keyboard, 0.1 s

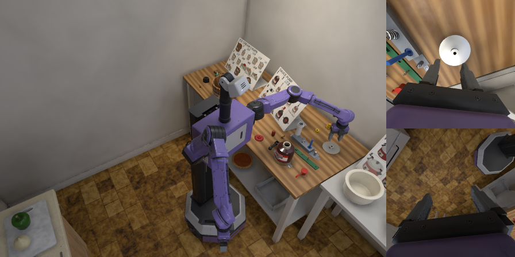R 77 1240 499, 0 100 0, 0 0 100, 94. L 874 1422 1216, -1 100 0, 99 1 -11, 50. Base. Camera 2335, -3 73 69, 100 4 0

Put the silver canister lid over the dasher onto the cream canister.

-
